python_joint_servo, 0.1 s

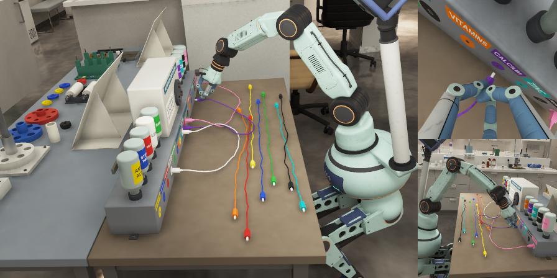R joints 53 18 93 42 40 23, 456 -435 60, 48 -18 -86, -20 -98 9, 6, tips 0 -6 145, -11 -6 127, -6 13 148. Torso joints 12. Base. Camera 819 1266 767, -19 -86 -47, -96 26 -9
arm.servo_j([0.927, 0.311, 1.617, 0.737, 0.700, 0.395])
arm.gripper.move(0.006)
arm.move_thumb(0.000, -0.006, 0.145)
arm.move_index(-0.011, -0.006, 0.127)
arm.move_middle(-0.006, 0.013, 0.148)
torso.move(0.012)
base.move(0.000, 0.000, 0.000)

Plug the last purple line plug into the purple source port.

arm.servo_j([0.917, 0.319, 1.601, 0.722, 0.697, 0.425])
arm.gripper.move(0.000)
arm.move_thumb(0.000, 0.006, 0.138)
arm.move_index(-0.010, -0.006, 0.127)
arm.move_middle(0.003, -0.002, 0.141)
